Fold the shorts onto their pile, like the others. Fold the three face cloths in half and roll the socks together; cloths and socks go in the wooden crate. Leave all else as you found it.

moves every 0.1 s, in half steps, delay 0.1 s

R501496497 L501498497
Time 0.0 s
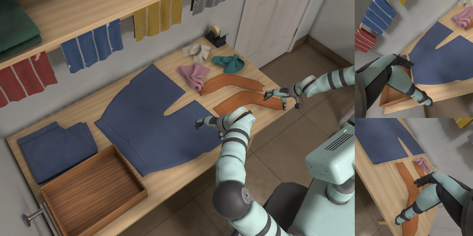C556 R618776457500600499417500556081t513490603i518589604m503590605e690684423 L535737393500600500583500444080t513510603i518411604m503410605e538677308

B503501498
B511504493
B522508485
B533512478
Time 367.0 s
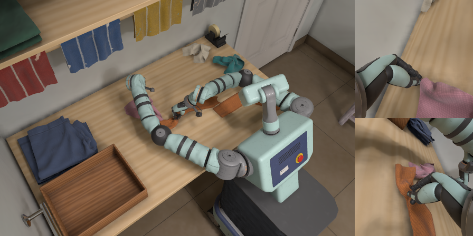C556 R506808457500600500400500505000t519544601i519555608m504531599e590779498 L459808501501600502499502400000t511466605i518460605m504466603e489778413

hold
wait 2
Rt498518489i496467487m500503502 Lt506469483i497519489m501504496
R504494498503500501500t496498499i498485495m499517506 L504494498501502502500t503488494i499502498m499487503
R504492498t494473504i499509499m499532507 L504492498t502513500i500481501m498473503
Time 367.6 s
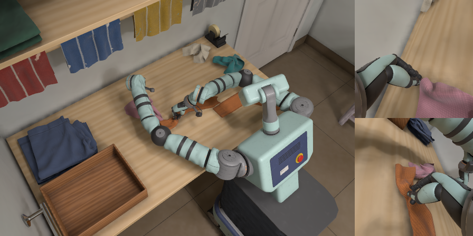C556 R506808457500600500400500505000t519544601i519555608m504532599e590779498 L459808501501600502499502400000t511466605i518459605m504465603e489778412

R502490499t495469503i499517497m499532504 L504492498t502523501i500477501m500474502
Rt497466501i499521497m500525501 Lt503528500i499479499
Rt499482499i499516496m500520498 Lt501516500i499486499m501489499
Rt500493500i499510497m500514498 Lt500506499i499494499
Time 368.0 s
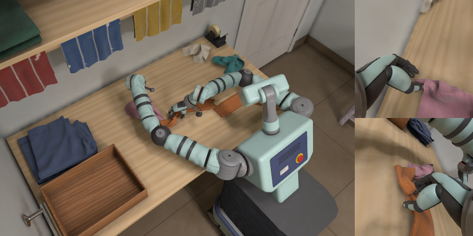C556 R506807457500600501400500505039t513515605i518567606m503565606e590778498 L459807501500600502498502400032t513484605i518438606m503439606e489778412

Rm500510498
Rm501504499
Ri499499501m501501500
Ri500497501m501498501
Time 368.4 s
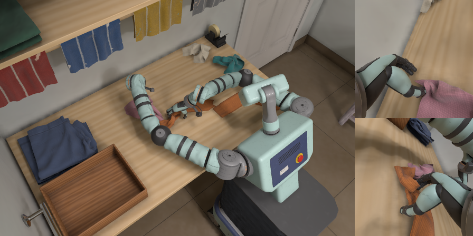C556 R506807457500600501400500504058t513508605i517577603m504579603e590778498 L459807501500600502498502400044t513489604i517432605m503433605e489778412

Ri500496502m500496502
Ri500495501m500495501
Ri500496501m500495501
Ri500496501
Rm500497501
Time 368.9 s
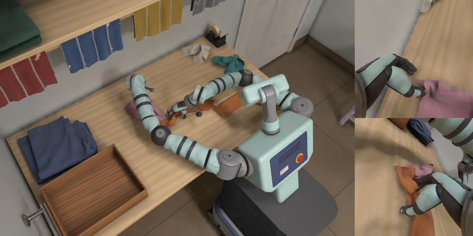C556 R506807457500600501400500505053t513508605i517572605m503573605e590778498 L459807501500600502498502400044t513489604i517432605m503433605e489778412

R504492500500502500500m500497500 L505492497
R505472502498504501500i500499500 L507472496500496500500
R507450505498506501500 L509452495500492500500e504472507
R512440510500510500500 L512444494498490501500
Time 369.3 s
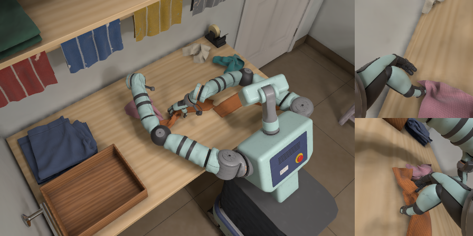C556 R506803458500600500400500507049t513508605i518570606m503570605e590776498 L459804500500600502501502400044t513489604i517432605m503433605e489777412

R514440513498512501500 L516442492498490501500
R516450519498514501500i500501500 L518446491500488500500
R520460526501518502500 L520452490502488499500
R526464536501522502500 L522454486502488499500
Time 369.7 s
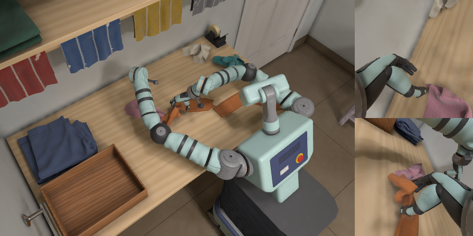C556 R509792461499600499401499517049t513508605i518570605m503570605e592768498 L462792499500600502509502400044t513489604i517432605m503433605e489769410

R529464546501522502500i500501500 L526452484501486502500
R534466557501522502500m500501500 L527454482501486502500
R540468567501524502500 L530456480502486499500
R544472576501524502500 L532460479502486499500
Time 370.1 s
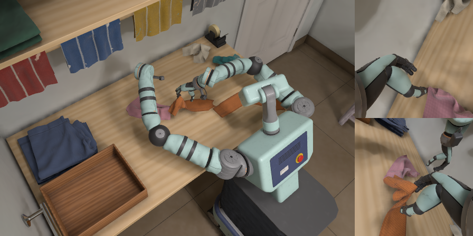C556 R516785473498600500406498534050t513508605i518570605m503570605e598762504 L467783495499600503520503402044t513489604i517432605m503433605e488765404

R545476582501522502500 L533466476500488500500
R547482586501520502500 L533470476500488500500
R549484590503520501500 L534476478502488499500
R548486588503520501500 L533482476502488499500
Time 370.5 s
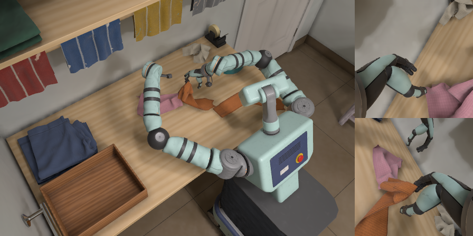C556 R526781492496600501413496549050t513508605i518571605m503571605e610759512 L474776490499600504530504405044t513489604i517432605m503433605e487760398

R545490582500518500500 L531486477500490500500
R542494577500514500500e542516525 L529490478500492500500
R535496567501512502500e533520521 L525494483500492500500
R520496539 L515496490e502496495
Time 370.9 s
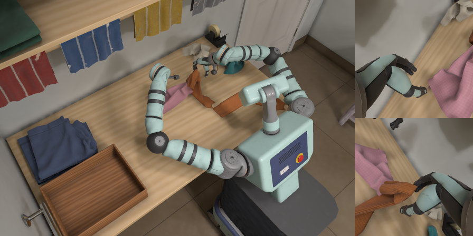C556 R535779510495600502420495559050t513508605i518571605m503571605e622760519 L480774486498600505537505407044t513489604i517432605m503433605e487758393

R508496511502502499500i500501499 Le502496504
R504496498502502499500
hold
hold
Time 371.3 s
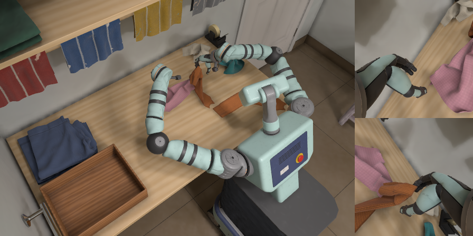C556 R537780513496600503421495561050t513508605i518571605m503571605e625761520 L481774485498600505538505408044t513489604i517432605m503433605e487757391

R502496499
Ri500500501 L504496498
hold
Ri500499501
Ri500499500
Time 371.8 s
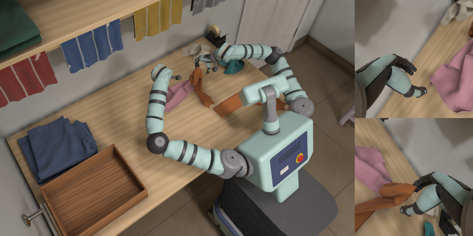C556 R536779513496600503421495562051t513508605i518572605m503571605e624761520 L481774485498600504538505408044t513489604i517432605m503433605e487757391

hold
hold
hold
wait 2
L510508488500506500500
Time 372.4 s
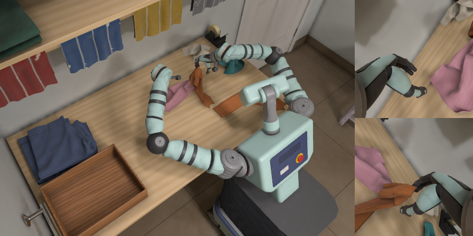C556 R536779513496600503421495562050t513508605i518571605m503571605e624761520 L481774485498600504538505408044t513489604i517432605m503433605e487757391

L517520480500510500500
L518528475500514500500
L519534472497516499500
L521540471497518499500
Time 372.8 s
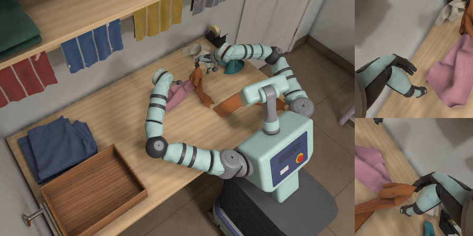C556 R536779513496600503421495561050t513508605i518571605m503571605e624761520 L483779481498600505531505405044t513489604i517432605m503433605e486759387

L519544472497520499500
L517546476497520499500
L517550480497520499500
L514550484499518498500
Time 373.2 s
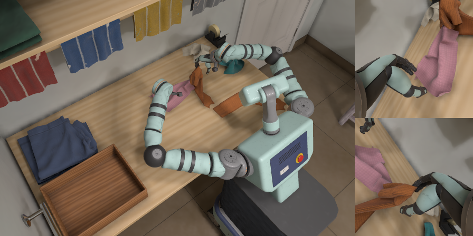C556 R536779513496600503421495561050t513508605i518571605m503571605e624761520 L487789475499600503517503402044t513489604i517432605m503433605e484763379

L510550488499512498500
L509548491498508501500
L508544494500508500500
L504540495
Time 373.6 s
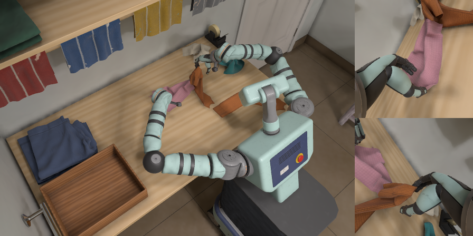C556 R536779513496600503421495562050t513508605i518571605m503571605e624761520 L489801472500600502507502400044t513489604i517432605m503433605e484767375

L504532498500504500500
L504516498
hold
hold
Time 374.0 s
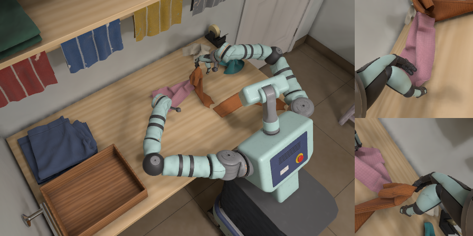C556 R536780513496600503421495562050t513508605i518571605m503571605e624761520 L490809472500600502504502400044t513489604i517432605m503433605e483770374

hold
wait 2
L501496502
hold
hold
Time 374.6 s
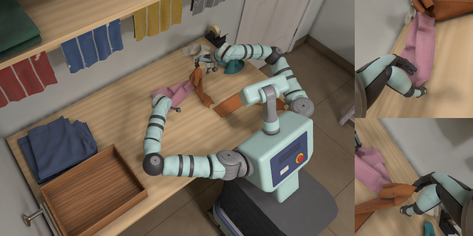C556 R536779513496600503421495562050t513508605i518571605m503571605e624761520 L489809472500600502504502400044t513489604i517432605m503433605e483770374

hold
L502500499
L502506499
L504508498
L504504500
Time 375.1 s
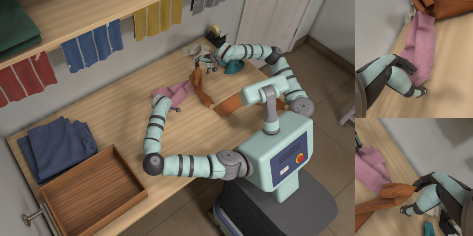C556 R536779513496600503421495562050t513508605i518571605m503571605e624761520 L489810472500600502504502400044t513489604i517432605m503433605e483770374

L503502501
L502500499
Lt500499500
L502502499m501499500
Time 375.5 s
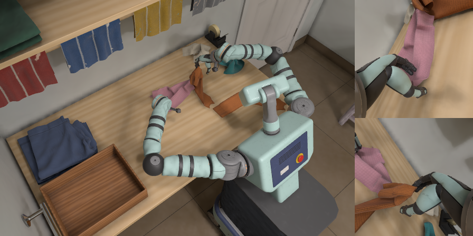C556 R536779513496600503421495562050t513508605i518571605m503571605e624761520 L489811472500600502504502400044t513489604i517432605m503433605e483771375

hold
Lt500499501
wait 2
Lt500495500i500505500m500505500
hold
Lm499505500
Lt500495500i501504500m499505500
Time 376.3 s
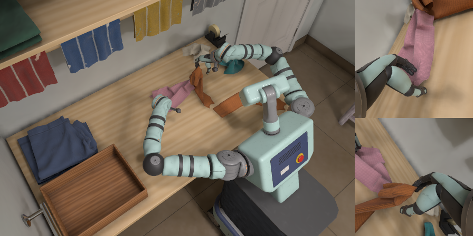C556 R537779513496600503421495562050t513508605i518571605m503571605e624761520 L489811472500600502504502400040t513489605i517436605m504436605e483771375

L503500501i501504500m500505500
Lt500495500i500504500m500505500
Lt500494499i500504500m500505500
Li500504500m500505500
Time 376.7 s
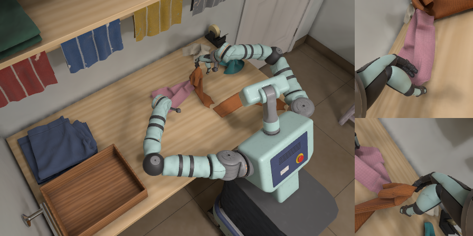C556 R536780513496600503421495562050t513508605i518571605m503571605e624761520 L489811472500600502504502400034t513488605i518440605m503441605e483771375

Lt500494500i500504500m500505500
L502500499t500495500i500504500m500505500
Lt500495500i500504500m500505500
L502502499t500494500i500504500m500505500
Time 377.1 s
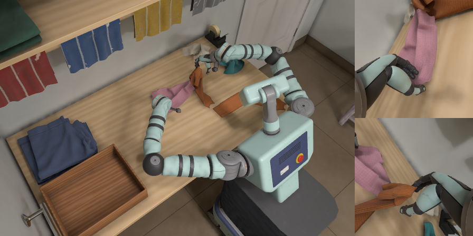C556 R536779513496600503421495562050t513508605i518571605m503571605e624761520 L489811472500600502504502400025t513484605i518445605m503447605e483771375

Lt500494500i500504500m500505500
Lt500493500i500504500m500505500
Lt500492500i500504501m500506500
Lt500492499i500504500m500506499
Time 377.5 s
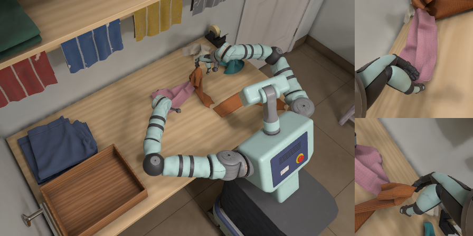C556 R537779513496600503421495562050t513508605i518571605m503571605e624761520 L489810472500600502504502400016t513480605i518450605m503453606e483771375

Lt500491499i500506500m500506500
Lt500491499i500506499m500506499
Li500506500m500504500
L502500499t500494500i500505499m500503500
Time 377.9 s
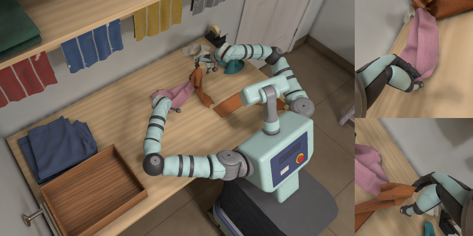C556 R536779513496600503421495562050t513508605i518571605m503571605e624761520 L489811472500600502504502400003t513473605i518456606m503460605e483771375

Lt500493500i500504499
L503502501t500492500i500504499
Lt501489497i499505498m501504498
Ri499499500 Lt502475490i498514494m501508496
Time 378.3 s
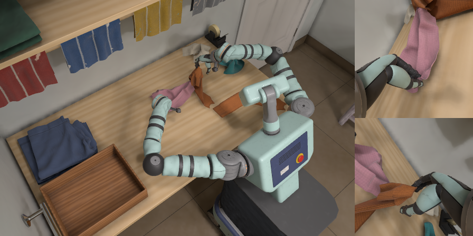C556 R537779513496600503421495562050t513508605i518571605m503571605e624761520 L490810472500600502504502400000t513472606i518458605m503461606e483771375

Lt504463481i496522488m502512492
L502502499t505461478i497524486m501513491
hold
Lm502513492
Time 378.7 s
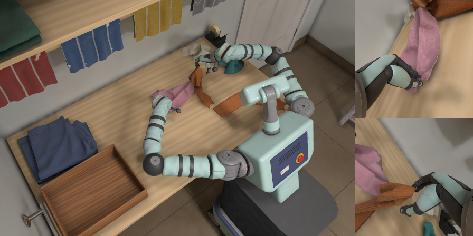C556 R536779513496600503421495562050t513508605i517570605m503571605e624761520 L490810472500600502504502400000t512471606i518460605m503461606e483771375

hold
hold
R502492499500498500500i501500500 L500488500
R502486499500496500500 L499472498
R504482498500496500500 L498460496
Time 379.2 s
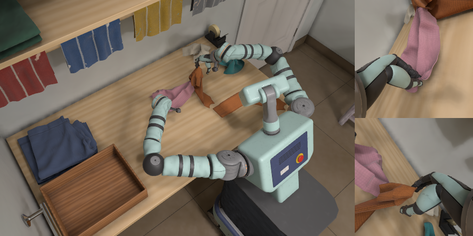C556 R536779513496600503421495561050t513508605i517570605m503571605e624761520 L489810472500600502504502400000t512471606i518460605m503461606e483770375

R503478496500496500500 L497452495
R503476496500494500500 L496450493
R501476497500494500500 L495448494
R498474496500494500500 L493444495
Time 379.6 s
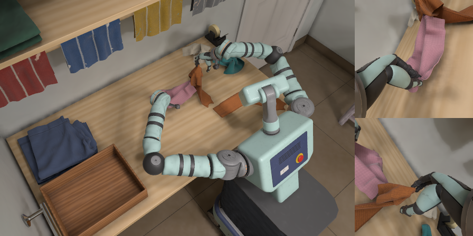C556 R536775513496600503419495558050t513508605i518570605m503571605e624759519 L488800471500600502504502400000t512471605i518460605m503461606e484768374

R497470495501492502500 L490442494
R497466495501492502500 L488440490498498501500
R497464495500490500500 L486438490
R494462492500488500500 L486438490500498500500t505462479
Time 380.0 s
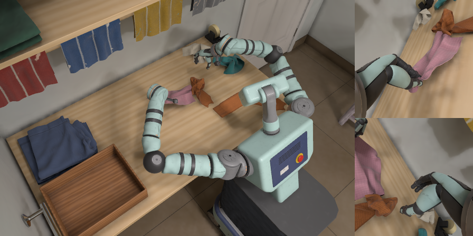C556 R535769512495600503416495553050t513508605i518570605m503571605e623756518 L485788470500600502504502400000t512471605i518460605m503461606e484764375

R491460491500488500500 L483438489500496500500
R488458490500486500500 L479438486500496500500
R485456488500486500500 L478438484500496500500
R483456489501488502500 L478440484
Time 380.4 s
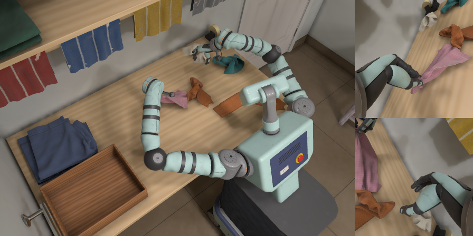C556 R532760510496600502411495545050t513508605i518570605m503571605e619753515 L481775467500600502507502400000t512471605i518460605m503461606e485760376

R485456488501488502500 L478442484500498500500
R485458488500488500500 L480442483498496501500
R485460488500486500500 L482444482
R487462489501486502500 L483448484501496502500
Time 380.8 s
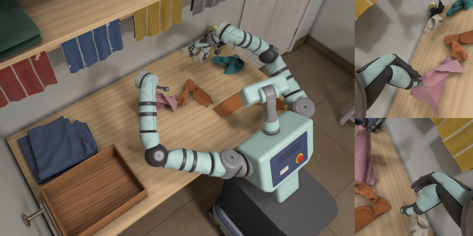C556 R528751508496600502407495536050t513508605i518570605m503571605e613749510 L475762464501600501509501400000t512471605i518460605m503461606e486756378

R487464489501486502500 L483452484
R486466487501486502500 L485456485500498500500
R487470489500488500500 L485460485500496500500
R488472490500490500500 L486464487
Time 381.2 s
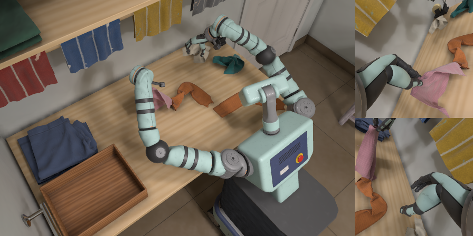C556 R524744505495600501403495525050t513508605i518570605m503571605e608745504 L471752460501600502511502401000t512471605i518460605m503461606e488753381

R491476491501490502500 L490470489
R497486495 L497480495
R502494499
hold
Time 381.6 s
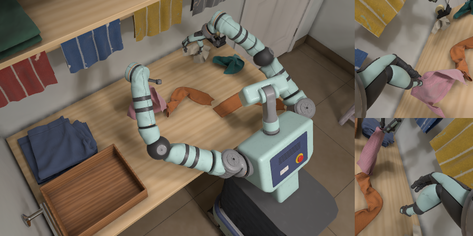C556 R521739504495600501402495518050t513508605i518570605m503571605e604742499 L468746458501600502512502401000t512471605i518460605m503461606e489750383

hold
hold
L504496498
hold
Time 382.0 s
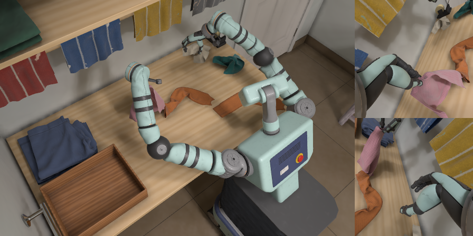C556 R521739504495600501402495518050t513508605i518570605m503571605e604742499 L468746458500600502512502401000t512471605i518460605m503461606e489750383

R506498499
hold
hold
L504496498
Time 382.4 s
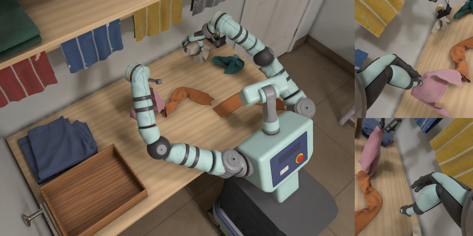C556 R521739504495600501402495519050t513508605i518570605m503571605e605742499 L468746458500600502512502401000t512471605i518460605m503461606e489750382

hold
hold
hold
hold
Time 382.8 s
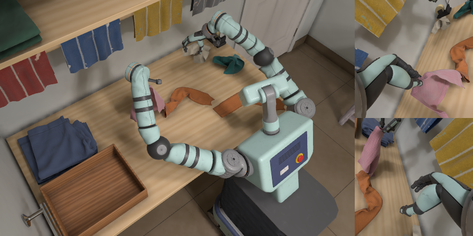C556 R521739504495600501402495519050t513508605i518570605m503571605e605742499 L468746458500600502512502401000t512471605i518460605m503461606e489750382

hold
hold
R505502497 L504508491500504500500
R506506499 L504520482501512502500
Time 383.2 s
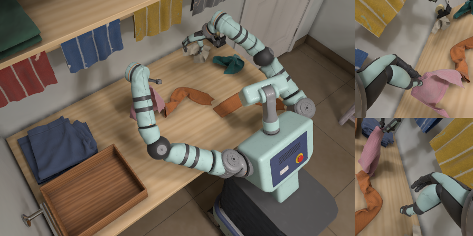C556 R521739504495600501402495519050t513508605i518570605m503571605e605742499 L468746458500600502512502401000t512471605i518460605m503461606e489750382

R504510500 L503528476501516502500
R505512502 L504530473500516500500
R507512501 L505532470498518501500e498512470
R507514501 L505534470498520501500
